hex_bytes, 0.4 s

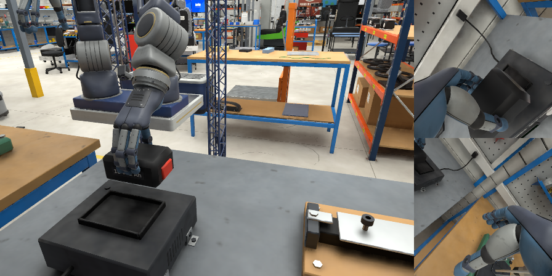R -387 24 728, 0 100 0, -33 0 -95, 81, tips 13 -10 103, 18 89 104, 3 90 105, -11 90 102. L -128 224 424, 0 100 0, 32 0 95, 66, tips 13 1 104, 17 -78 105, 3 -78 105, -11 -78 102. Camera 386, -1 41 91, 100 2 0

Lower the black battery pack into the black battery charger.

8008008008008008000008008008008008008008008008008008008008915F09367E98098145CE800800800800800800800800800800800800
